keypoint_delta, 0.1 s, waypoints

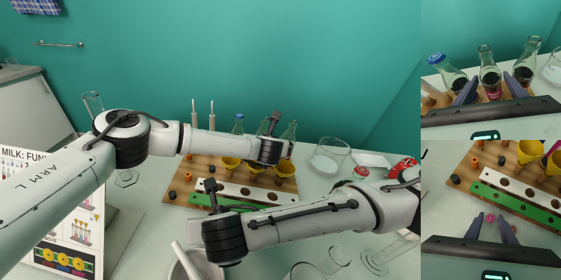R 11 495 246, -4 86 50, 100 0 8, 42. L 188 403 514, 22 53 82, 96 1 -26, 73. Base. Head 12 38. Camera 523, 0 62 79, 100 0 0

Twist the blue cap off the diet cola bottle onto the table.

R502474496492500499508500501 L493485479502499497502501499 B499500500 E498499
